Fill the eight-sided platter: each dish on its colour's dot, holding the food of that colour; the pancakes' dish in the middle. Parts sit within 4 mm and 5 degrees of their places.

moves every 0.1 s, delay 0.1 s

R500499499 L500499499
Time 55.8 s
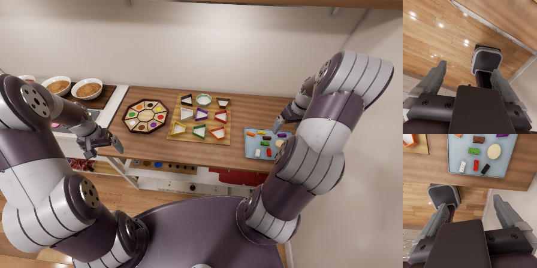C556 R594652359500600500599500516094e567550312 L408655331500600499598500517094e430546290 E490555

R500502499 L500502499
R500509499e500509501 L500509499e500510501
R500517499e500518500 L500518499e500518500
R499523499e500523500 L500523499e499523501
R499524499e500523501 L499524499e499523502
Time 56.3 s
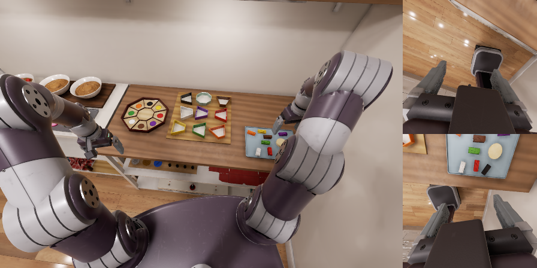C556 R594653359500600500599500516094e568550313 L408656331500600499598500517094e430547291 E490555

R500522499e500522501 L499523499e499522501
R500516499e499519499 L500517499e501519498
R500508498e498513497 L500508498e502513496
hold
hold
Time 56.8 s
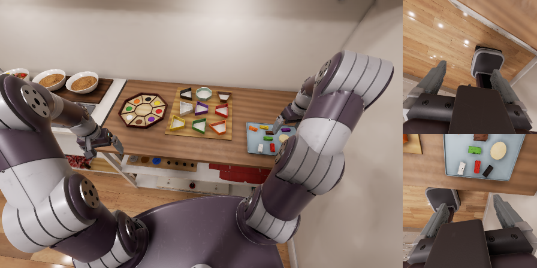C556 R594652359500600500599500516094e567550312 L408655331500600499598500517094e430546290 E490555

hold
hold
hold
L500500499 B500501498
B500502493
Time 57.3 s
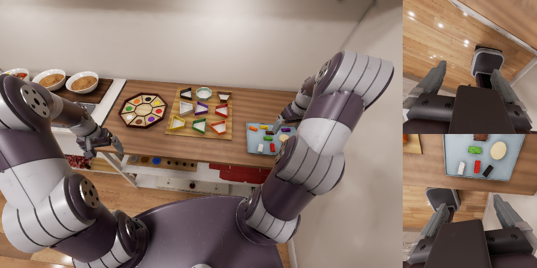C556 R594652359500600500599500516094e567550312 L408655331500600499598500517094e430546290 E490555

B501504486
B502505479
B502507473
B502509467
B502511461
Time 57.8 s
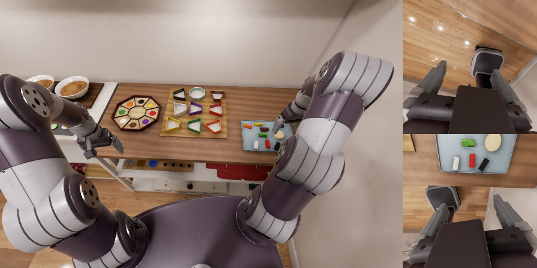C556 R594652359500600500599500516094e567550313 L407655331500600499598500517094e430546289 E490555

B503512455
R499499499 B504514449
B504515443
B504516439
B505517435
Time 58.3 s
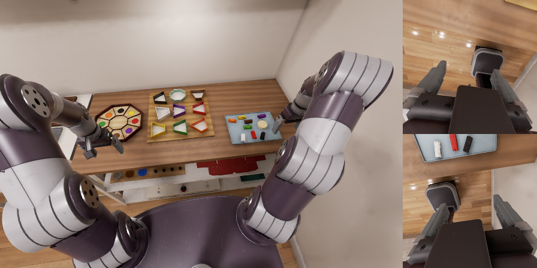C556 R594652359500600500599500516094e567550314 L408655331500600499598500517094e430546288 E490555

B506519431
B506519427
B506520424
B506521421
B506522419
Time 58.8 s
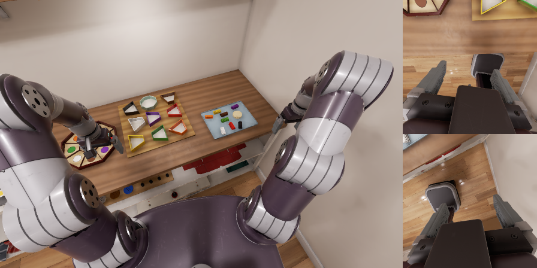C556 R594652359500600500599500516094e567550314 L408655331500600499598500517094e430546288 E490555

B506522416
B507522415
B507523415
B507523415
B507522415
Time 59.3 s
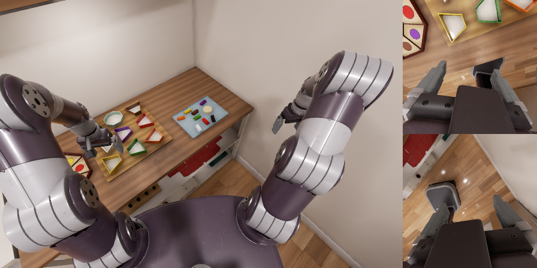C556 R594652359500600500599500516094e566550315 L407655331500600499598500517094e430546288 E490555

B507522417
B506522418
B506521419
B506520423
B506520426
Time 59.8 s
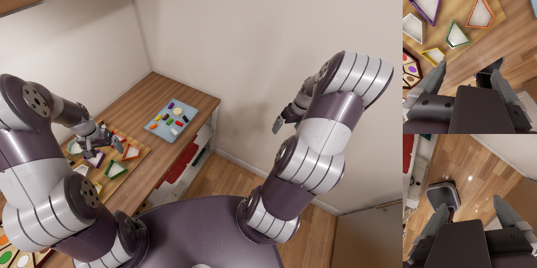C556 R594652359500600500599500516094e567550312 L408655331500600499598500517094e430546290 E490555

B505519429
B505518432
B505517436
B504516442
B504514447
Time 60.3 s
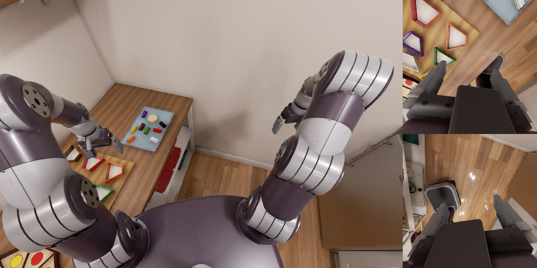C556 R594652359500600500599500516094e567550314 L408655331500600499598500517094e430546289 E490555

B504513452
B503511457
B502510463
B502508470
B502506477
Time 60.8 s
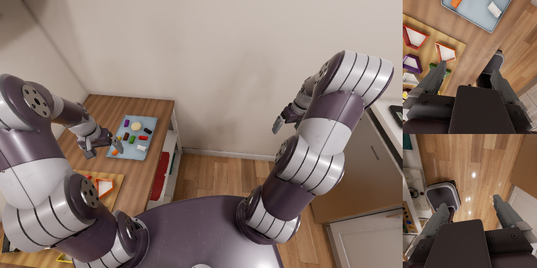C556 R594652359500600500599500516094e567550313 L408655331500600499598500517094e430546289 E490555

B501505483
B500503489
hold
hold
hold
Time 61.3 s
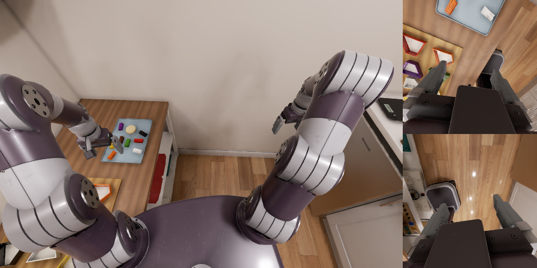C556 R594652359500600500599500516094e567550312 L408655331500600499598500517094e430546290 E490555

hold
hold
E506500
E524500
E552500
E584501
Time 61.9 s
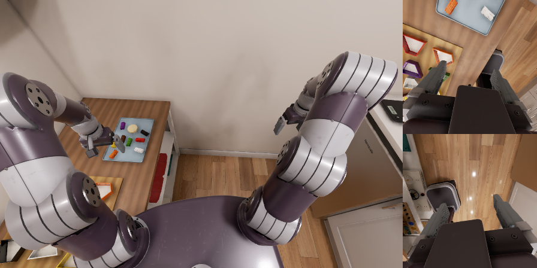C556 R598652357500600500599500513094e570550310 L410655334500600499599500514094e432546292 E492555

E613501
E637501
E652501
E660501
E658501
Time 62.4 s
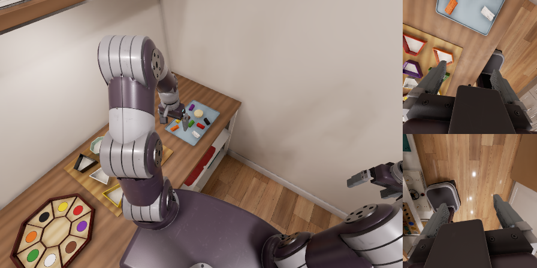C556 R651652281500600500590500455094e602550259 L483655368500600499590500456094e478546321 E526556

E648501
E629501
E603500
E571500
hold
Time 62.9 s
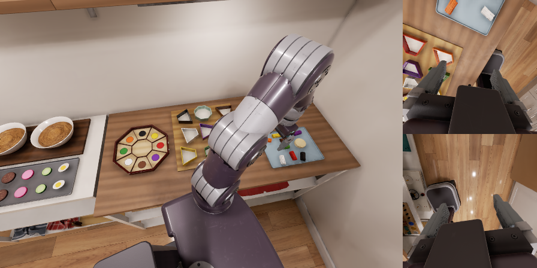C556 R644652164500600500534500406094e593550182 L582655343499600500535500406094e546546313 E570556

hold
hold
hold
hold
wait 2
L494504503500499500460
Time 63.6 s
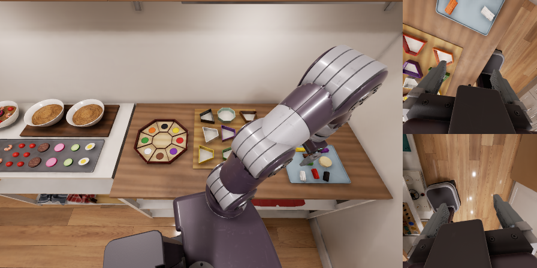C556 R633652146500600500521500402094e585550171 L597655331499600500522500402094e557546307 E578556

L488510506500497500460
L481522510500494500460
L475534513500493499464
L470545516500492499500
L468549518501491500500
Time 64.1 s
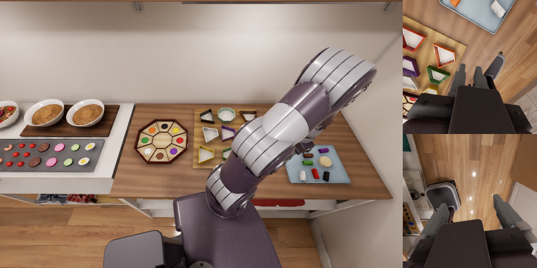C556 R633652146500600500521500402094e585550171 L591662334499600500528500404020e558550312 E578556

L469547517501491500500
L473543514501492499500
L480535510501495500500
L487526506501497500500
L493514503501498500500
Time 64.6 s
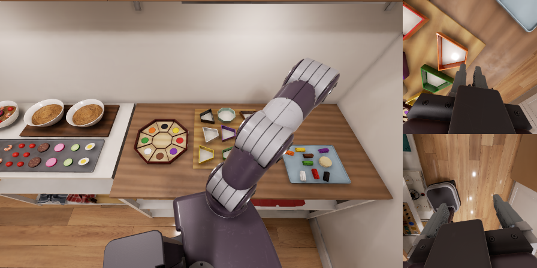C556 R633652146500600500521500402094e585550170 L575688342500600499542499409018e561564327 E578556

hold
hold
hold
hold
hold
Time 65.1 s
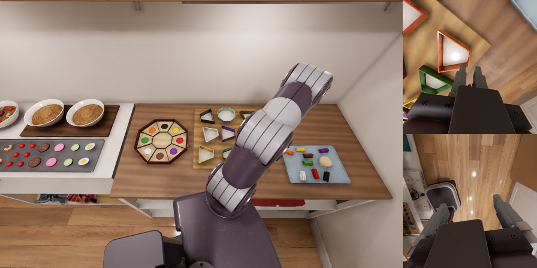C556 R633652146500600500521500402094e585550171 L574692343500600500543500410018e561567329 E578556

L499499501
hold
hold
hold
L501507501
L502515502500501499500
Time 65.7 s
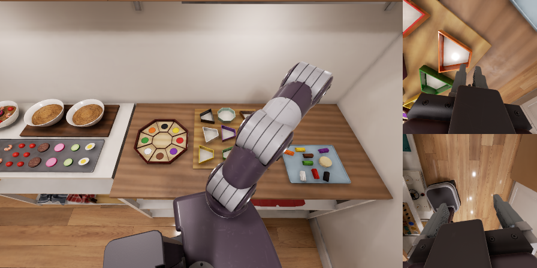C556 R633652146500600500521500402094e585550171 L574692343500600500543500410018e561567329 E578556

L501518502
L500518501
L499519500500500500500
L499519500
L499515500
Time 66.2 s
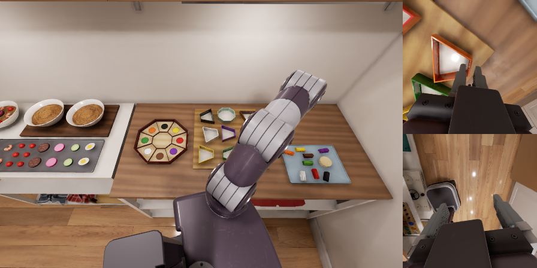C556 R633652146500600500521500402094e585550170 L574702344500600500543500410018e564576333 E578556

L499509500500500500482
hold
hold
hold
L500498500
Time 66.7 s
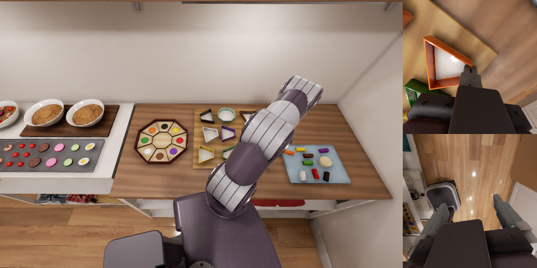C556 R633652146500600500521500402094e585550170 L574706344500600499543500410002e565580334 E578556

L500492500
L499484500
L499475499
L497470500
L490475502500499500500
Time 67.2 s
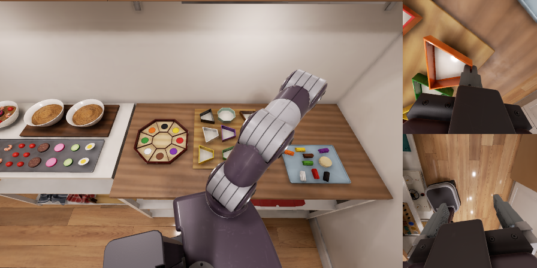C556 R633652146500600500521500402094e585550170 L574698344500600500543500410002e564574332 E578556

L480482506
L468487511500498500500
L456490515500497500500
L447493518500496501500
L442496519500496501500
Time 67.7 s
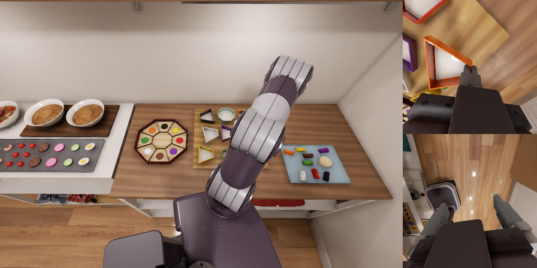C556 R633652146500600500521500402094e585550170 L561691348501600500545499411002e551565334 E578556

L439497519500496501500
L439498519501496501500
L439498519501496501500
L439498519500496501500
L438499519500495502500
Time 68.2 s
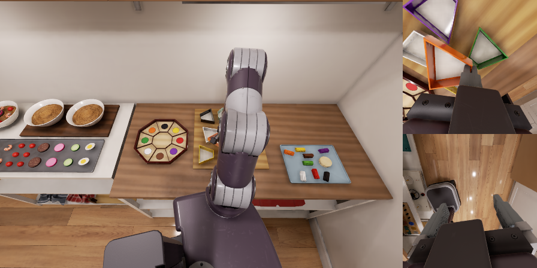C556 R633652146500600500521500402094e585550170 L531689358501600500552499415002e528564340 E578556

L438499520500495502500
L439499520501496501500
L439500520501496501500
L439500519500496502500
L440500519500496502500
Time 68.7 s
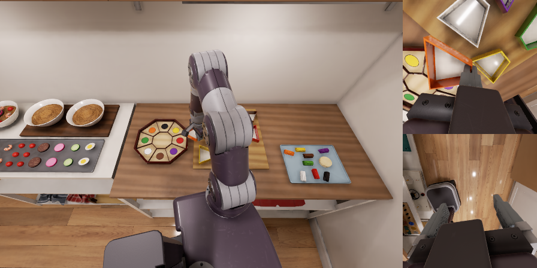C556 R633651146500600500521500402094e586550170 L496689369502600500560499420002e505567343 E578556

L440500519501496501500
L440501520501496501500
L440501520500496501500
L440502520500496501500
L440502519501496501500
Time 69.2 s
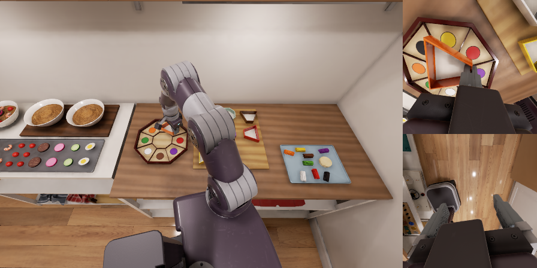C556 R633651146500600500521500402094e586550170 L464689380502600499565498424002e487576343 E578556

L441502519501496502500
L447502517500496502500
L454503515500497501500
L466505511501498501500
L478507507501498501500
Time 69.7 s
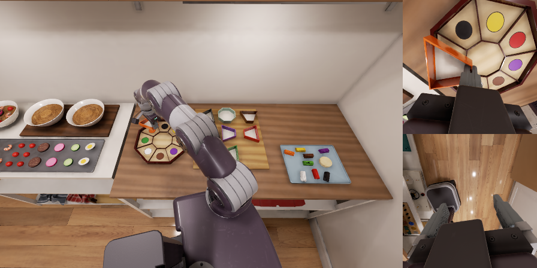C556 R633651146500600500521500402094e586550170 L437691388501600499570498428002e474593344 E578556

L490504504
hold
hold
L501499499
hold
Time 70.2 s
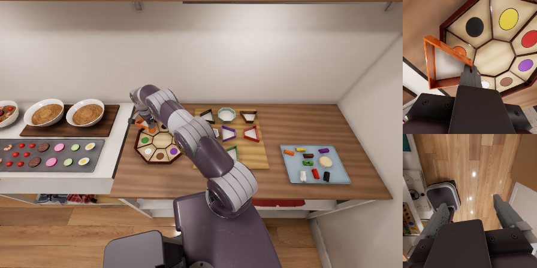C556 R633651146500600500521500402094e586550170 L433693390501600500571499429002e471600345 E578556

hold
hold
L501499499
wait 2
L505513498
L509527497501500501500
L507529498
L503520499
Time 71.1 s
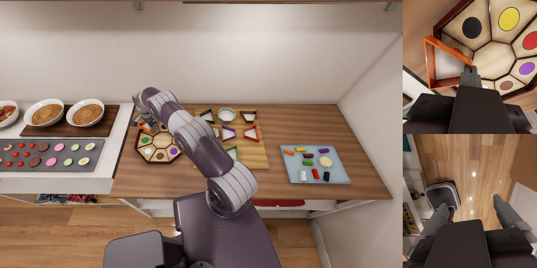C556 R633651146500600500521500402094e586550170 L435699389500600500571500429002e471603345 E578556

L501514499
L500509500
L500506500
L500503499500500500516
L501501499
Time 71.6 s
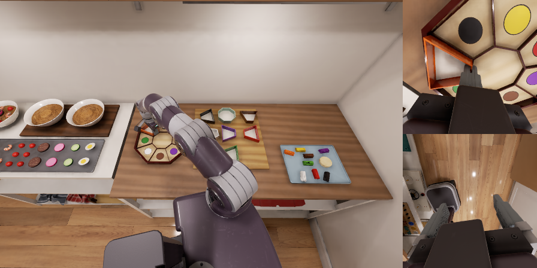C556 R633651146500600500521500402094e586550170 L435707389500600500571500429002e471610346 E578556

hold
hold
L500498500
L500492499
L500485499
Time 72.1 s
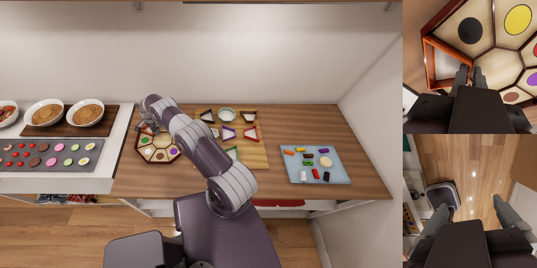C556 R633651146500600500521500402094e586550170 L435707389500600500571500429018e471610346 E578556

L501479499
L503477499500499500494
L510478500500496500500
L521481500500493500500
L536484499500489500500
